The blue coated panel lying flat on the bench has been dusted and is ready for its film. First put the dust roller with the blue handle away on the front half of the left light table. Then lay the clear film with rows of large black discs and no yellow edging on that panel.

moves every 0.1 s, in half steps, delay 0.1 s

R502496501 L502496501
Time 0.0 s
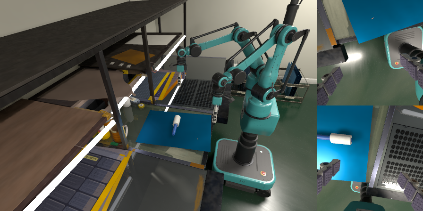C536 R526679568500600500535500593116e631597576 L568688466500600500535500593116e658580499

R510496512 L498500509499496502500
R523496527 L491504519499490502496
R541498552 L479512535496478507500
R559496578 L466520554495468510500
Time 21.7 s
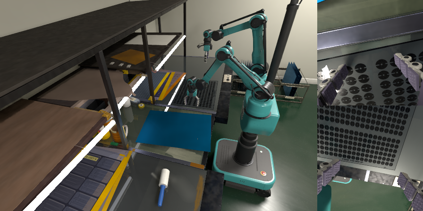C536 R597679667500600500535500593116e668583595 L551755593500600500406500533099e599619547

hold
hold
hold
L499502498500500500494
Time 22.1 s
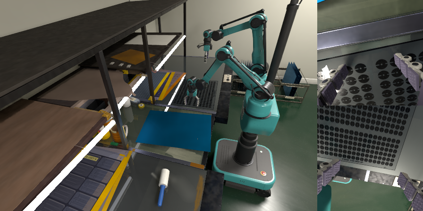C536 R597679667500600500535500594116e668583595 L551755593500600500406500533099e599619547

hold
L499500498500500500490
L499500498500500500490
L499504498500500500490
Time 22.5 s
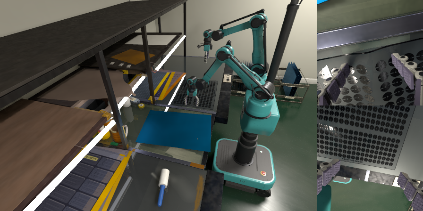C536 R597679667500600500535500593116e668583595 L551754593500600500406500533090e599619547

L499502498500500500490
L501504498500500500490
L501504498500500500490
L501506498500500500490
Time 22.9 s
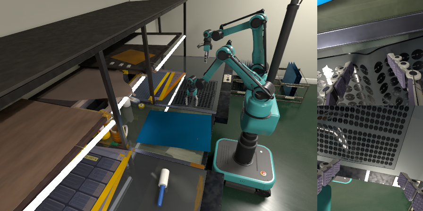C536 R597679667500600500535500593116e668583595 L551753593500600500406500533073e599618547

L499504498500500500490
L499506498500500500490
L499506498500500500490
L499506498500500500490
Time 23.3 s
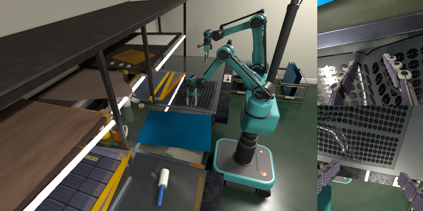C536 R597679667500600500535500593116e668583595 L551752593500600501406500533056e600617546

hold
L499506498
L499504498
L499504498499500502490
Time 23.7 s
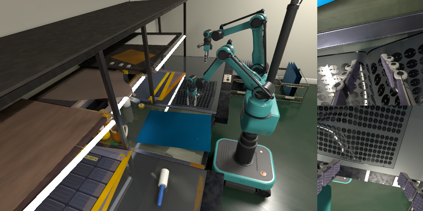C536 R597679667500600500535500593116e668583595 L551752593501600501406500533049e600617546

L499504498499500502490
L499504498498500501492
L499504498500500500500
L499504498
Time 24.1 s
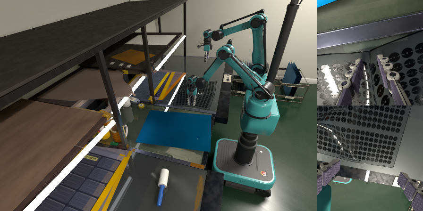C536 R597679667500600500535500593116e668583595 L551751593500600500406500533032e600617546

hold
L499502498501500502490
hold
L499504498501500502497
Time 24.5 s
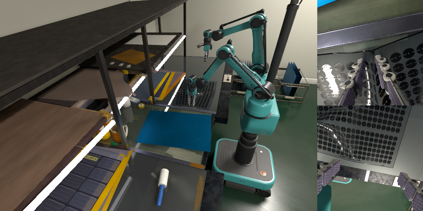C536 R597679667500600500535500593116e668583595 L551751593501600501406501533023e600617546

hold
hold
L499502498
hold
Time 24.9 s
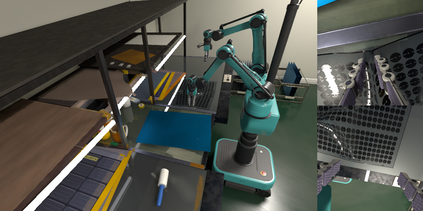C536 R597679667500600500535500593116e668583595 L551751593500600501406500533021e600617546

hold
hold
hold
L499484498498500501500
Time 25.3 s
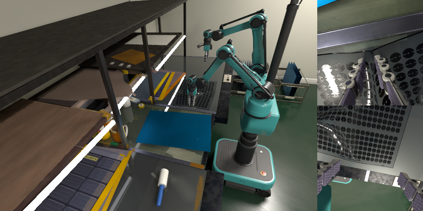C536 R597679667500600500535500593116e668583595 L551751593500600501406500533021e600617546

L499468496496500501500
L498444494493500504500
L500422492491500505500
L501408489491500505500
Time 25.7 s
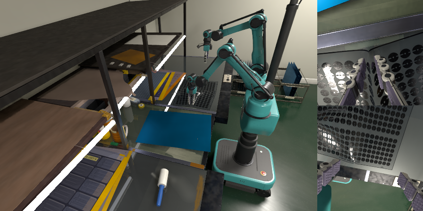C536 R596679667500600500535500594116e668583595 L551747593500600498406500533021e601615545

L499402490491500505500
L497402490490500503500
L497406490490500503500
L499420490492500502500
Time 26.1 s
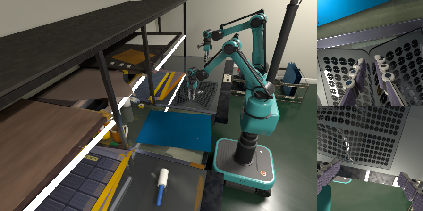C536 R597679667500600500535500593116e668583595 L551732591498600493406500533021e607606541

L500438492495500504500
L500460494497500503500
hold
hold
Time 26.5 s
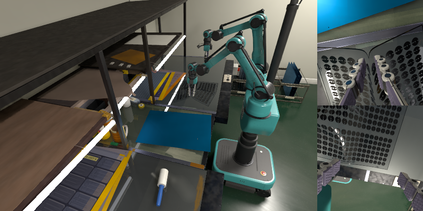C536 R597679667500600500535500593116e668583595 L550723590496599490406500533021e612601537

hold
hold
L494496479498500501500
L487496456
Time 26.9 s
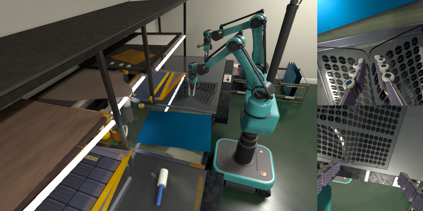C536 R597679667500600500535500593116e668583595 L550722591496599490406500533021e612601537

L475494422496500501500
L465494398496500501500
L459494379494500502500
L455494371
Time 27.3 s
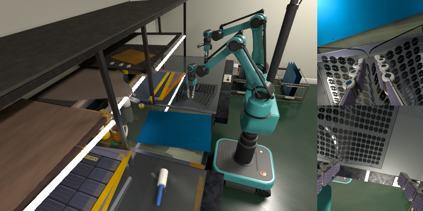C536 R597679667500600500535500594116e668583595 L546722579495599488406500533021e611599533

L451494371494500502500
L447494372494500502500
L441494374490506503500
L438494377491512505500
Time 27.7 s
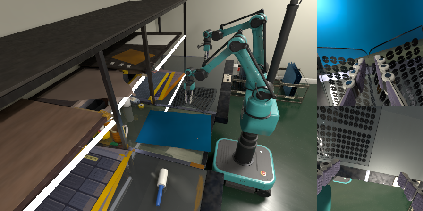C536 R597679667500600500535500593116e668583595 L538721559495599486406500533021e609597526

L432496378489516505500
L429496381489518505500
L425496383487520506500
L423496383487520506500
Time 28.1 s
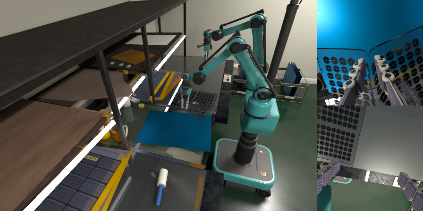C536 R597679667500600500535500593116e668583595 L528721541491598481409500541021e606597519

L422496386487520506500
L419496389488520508500
L412496395490526507500
L404496402490530507500
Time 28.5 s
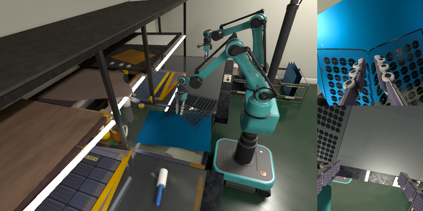C536 R597679667500600500535500594116e668583595 L515721523486596476414500551021e601598514

L399496413492536507500
L396496425493540506500
L396496437493544506500
L397496448494546508500
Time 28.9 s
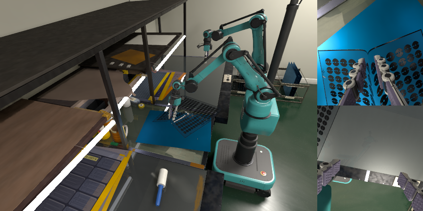C536 R597679667500600500535500593116e668583595 L499721510479595476425500566021e595602509

L399498463494546508500
L405498476496546507500
L412500493496546507500
L420500505498546507500
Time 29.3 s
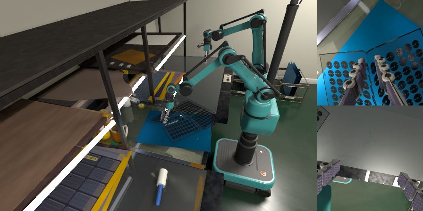C536 R597679667500600500535500593116e668583595 L483721504471593480444500583021e589607505

L426502518498546507500
L432502525497546505500
L439502533499546504500
L445504539499546504500
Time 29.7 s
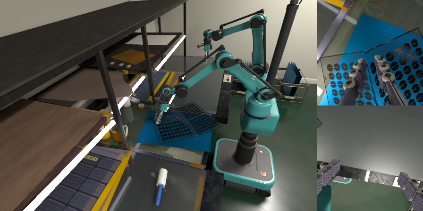C536 R597679667500600500535500594116e668583595 L471722506464592486466500594021e585612504

L450506548499548504500
L457510557499548504500
L464512567501546504500
L471514576501546502500
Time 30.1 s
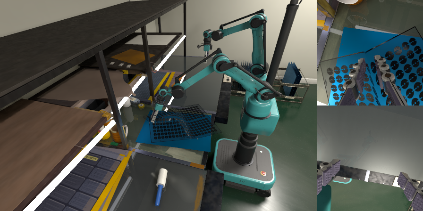C536 R597679667500600500535500593116e668583595 L463724514460592496491501600020e581617505

L478514580501544502500
L482514579500544500500
L487512567500536500500
L492508550500528500500
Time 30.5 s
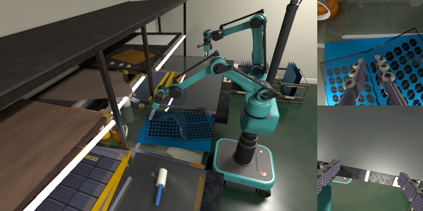C536 R597679667500600500535500593116e668583595 L459727526460592505515501599020e578621508

L497504530
L500500515502510501500
hold
hold
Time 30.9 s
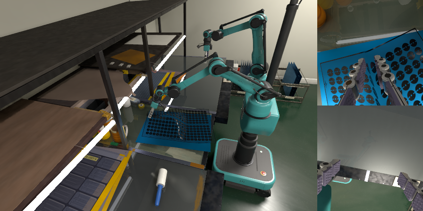C536 R597679667500600500535500594116e668583595 L458728531461591510525500597020e576624509

hold
hold
hold
L502496499
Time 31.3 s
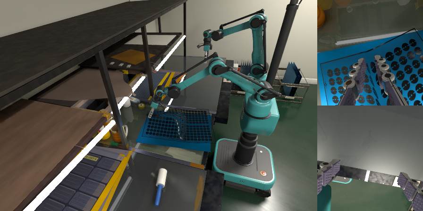C536 R597679667500600500535500593116e668583595 L458728531461591510525500597020e576624509

L502496501
hold
hold
L492502502500506500500
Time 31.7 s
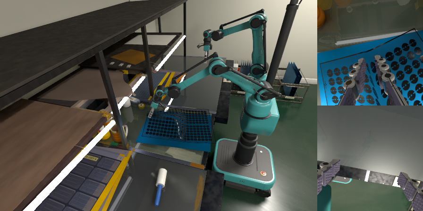C536 R597679667500600500535500593116e668583595 L458728531461591510525500597020e577624509

L483508505500512500500
L471518509498520501500
L464528511498524501500
L460542512500520500500
